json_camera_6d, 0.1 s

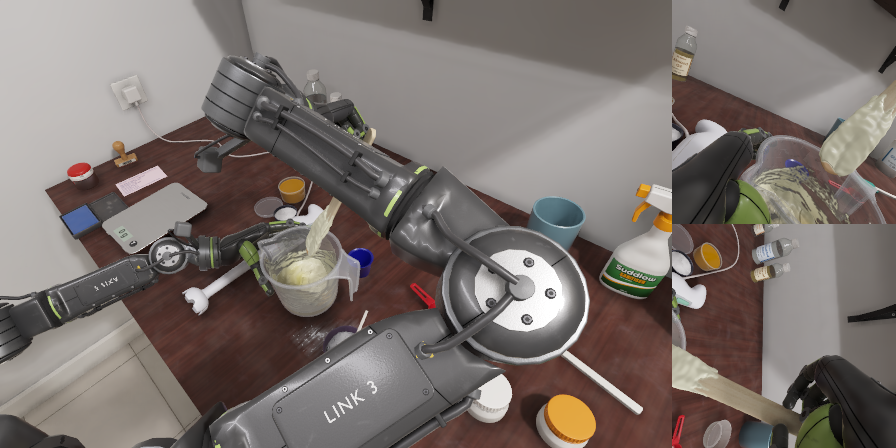R 30 -75 564, 65 58 49, 5 -68 73, 7, tips 18 30 107, 18 61 108, 7 45 64, -10 43 56, -22 42 51. L -83 69 742, 87 49 -7, -45 73 -51, 96, tips 15 26 115, 21 -120 115, 4 -120 117, -12 -120 113, -28 -116 93. Camera 648, -8 -72 -69
{"right": {"position": [0.030, -0.075, 0.564], "rotation": [-0.755, 0.451, 0.475, 0.052, -0.682, 0.729], "gripper": 0.007, "thumb": [0.018, 0.030, 0.107], "index": [0.018, 0.061, 0.108], "middle": [0.007, 0.045, 0.064], "ring": [-0.010, 0.043, 0.056], "little": [-0.022, 0.042, 0.051]}, "left": {"position": [-0.083, 0.069, 0.742], "rotation": [0.205, -0.477, -0.855, -0.451, 0.729, -0.515], "gripper": 0.096, "thumb": [0.015, 0.026, 0.115], "index": [0.021, -0.120, 0.115], "middle": [0.004, -0.120, 0.117], "ring": [-0.012, -0.120, 0.113], "little": [-0.028, -0.116, 0.093]}}

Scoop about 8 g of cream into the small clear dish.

{"right": {"position": [0.017, -0.054, 0.587], "rotation": [-0.660, 0.535, 0.528, 0.048, -0.671, 0.740], "gripper": 0.000, "thumb": [0.018, 0.036, 0.103], "index": [0.019, 0.053, 0.104], "middle": [0.007, 0.045, 0.064], "ring": [-0.010, 0.042, 0.057], "little": [-0.022, 0.042, 0.051]}, "left": {"position": [-0.080, 0.070, 0.742], "rotation": [0.205, -0.477, -0.855, -0.451, 0.729, -0.515], "gripper": 0.096, "thumb": [0.015, 0.023, 0.116], "index": [0.021, -0.119, 0.115], "middle": [0.004, -0.119, 0.117], "ring": [-0.012, -0.116, 0.117], "little": [-0.028, -0.113, 0.096]}}
